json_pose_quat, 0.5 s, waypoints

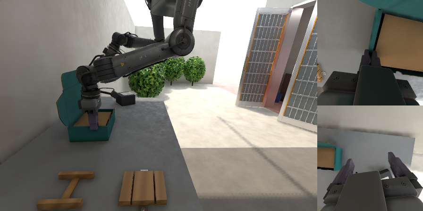R 374 -227 275, 52 3 -85, 5 -100 0, 94. L 419 228 74, 0 0 -100, -19 -98 0, 9. Base. Camera 360 835 362, -32 -89 -32, -94 33 5
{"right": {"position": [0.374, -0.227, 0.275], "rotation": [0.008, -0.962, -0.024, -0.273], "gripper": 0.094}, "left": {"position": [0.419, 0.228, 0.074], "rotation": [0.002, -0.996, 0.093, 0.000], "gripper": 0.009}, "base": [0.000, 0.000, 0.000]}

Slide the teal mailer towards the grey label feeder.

{"right": {"position": [0.374, -0.228, 0.275]}, "left": {"position": [0.380, 0.133, 0.074], "rotation": [-0.001, -0.998, 0.063, -0.002], "gripper": 0.006}}
